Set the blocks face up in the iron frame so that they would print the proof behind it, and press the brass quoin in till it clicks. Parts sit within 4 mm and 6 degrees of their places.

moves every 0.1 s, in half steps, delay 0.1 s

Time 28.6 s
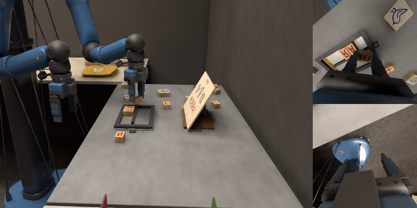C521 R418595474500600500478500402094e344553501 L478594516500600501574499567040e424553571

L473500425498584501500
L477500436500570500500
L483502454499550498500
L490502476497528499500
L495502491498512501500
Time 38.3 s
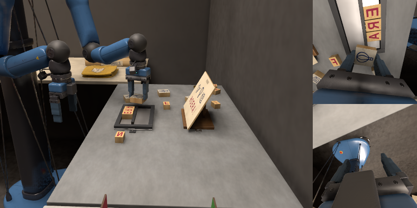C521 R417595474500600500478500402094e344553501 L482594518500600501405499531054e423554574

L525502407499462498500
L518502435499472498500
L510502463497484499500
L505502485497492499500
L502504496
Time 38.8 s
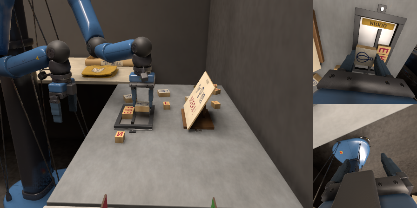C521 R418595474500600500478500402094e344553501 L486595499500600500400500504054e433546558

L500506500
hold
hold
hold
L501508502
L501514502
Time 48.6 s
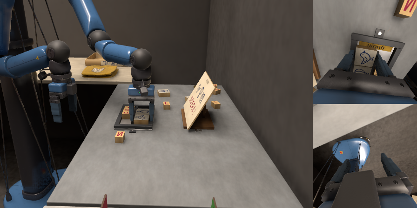C521 R418595474500600500478500402094e344553501 L486603485500600500400500504063e437537547

L500472500
L500466500
L500468500
L500472500
L500482500
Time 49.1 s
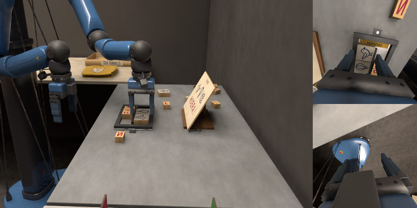C521 R418595474500600500478500402094e344553501 L486596485500600500400500504063e437538548

L500492500
hold
hold
B501499499
B504497490
B510493475
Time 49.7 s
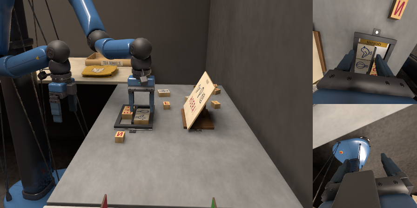C521 R417595474500600500477500403094e345553501 L486594484500600500400500504063e437537547

B516488458
B521484445
B524482437
B525481436
B523483440
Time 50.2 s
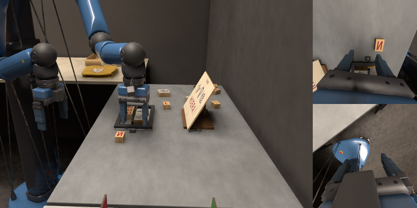C521 R412595458500600500462500408094e344553497 L482594457500600500402500520063e443537527

B518486450
B512490464
B506495481
hold
hold
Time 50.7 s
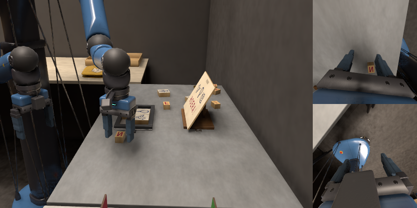C521 R404595443500600500447500415094e344553493 L472594431500600501407500536063e446537506

hold
hold
hold
L500500497500502500495 B500500500
L501500506500508500500
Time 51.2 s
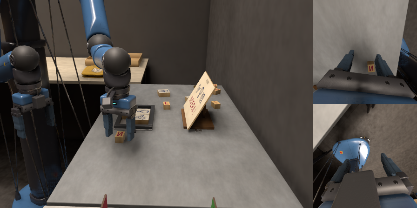C521 R404595444500600500447500415094e343553493 L472594432500600500407500536063e446537507

L503500518500518500500
L511500540500542500500
L517500558500566500500
L521500569500582500500
L522502577500592500500
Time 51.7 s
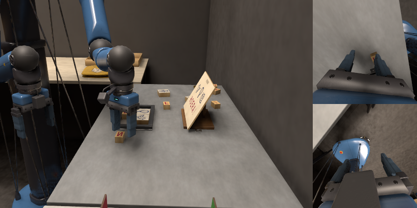C521 R404595444500600500447500415094e343553493 L474594439500600500422500563058e445542513

L522502580500596500500
L522500580500596500500
L522500580501596498500
L522500580503596500500
L522500577503596500500
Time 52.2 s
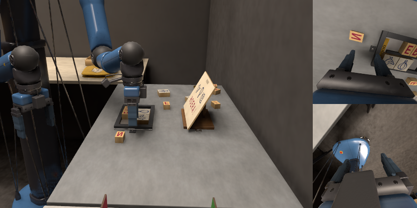C521 R404595444500600500447500415094e343553493 L481594463501600499509501600058e444552531

L521500575500592500500
L519502565500580500500
L515502551503562500500
L509502530503540500500
L503502515500520500500
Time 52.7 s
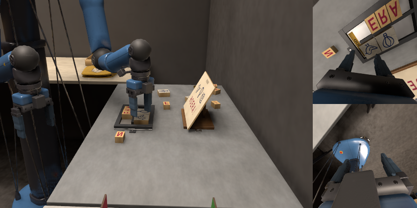C521 R404595444500600500447500415094e343553493 L486594481500600500572500569058e441556543

L502502504
L502502501
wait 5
L499500502
hold
hold
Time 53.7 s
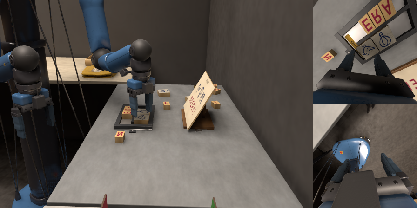C521 R404595444500600500447500415094e343553493 L486595482500600500576500565058e440557544

hold
L502498510
L505496522500502500500
L512496551500504500500
L520496579500506500500
L531498598500510500500
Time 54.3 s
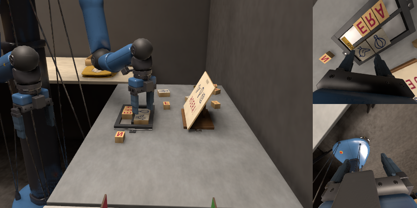C521 R404595443500600500447500415094e343553493 L487594488500600500577500564058e439558548

L541498604500516500500
L554500601501522498500
L563500596501528498500
L570500591503534500500
L577500586503540500500
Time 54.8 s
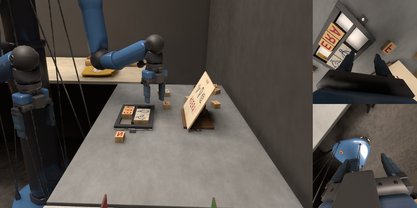C521 R404595444500600500447500415094e343553493 L498594512500600499585500552058e436559557

L584500580501546498500
L591498575501552498500
L596498566501558498500
L602498558501562498500
L607500549501568498500
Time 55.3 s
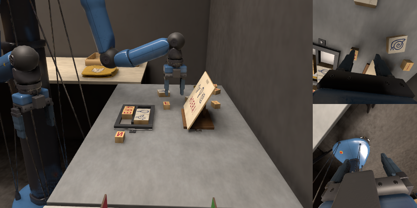C521 R404595444500600500447500415094e343553493 L523594536500600499600500507058e449557557

L610500539501574498500
L614498522501580498500
L615496502501586498500
L608498472500592497500
L594500448498592499500
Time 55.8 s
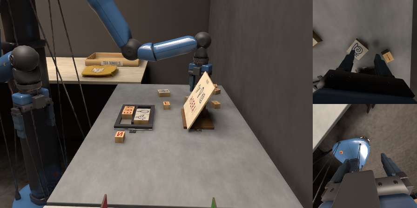C521 R404595444500600500447500415094e343553493 L552594544499600500580501440058e474546556

L567504434500584500500
L539508434500570497500
L518508453500546497500
L508506475500522497500
L503504490498508499500
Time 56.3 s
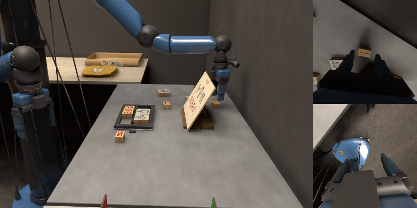C521 R404595443500600500447500415094e343553493 L568596530499600500524500403058e490532548

hold
hold
hold
L495508506
L493516512
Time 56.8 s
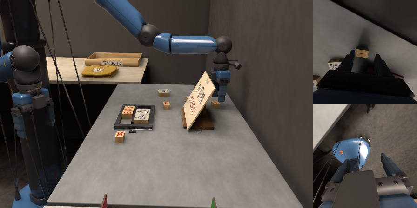C521 R404595444500600500447500415094e343553493 L568597529500600499520500402058e491531548

L494520511
L496522505501500498500
L499522502
L498516499
L501508498
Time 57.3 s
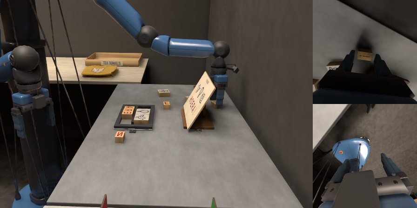C521 R404595444500600500447500415094e343553493 L567602531500600500520500402058e490532549

L500506500
hold
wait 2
L500498500500500500472
hold
hold
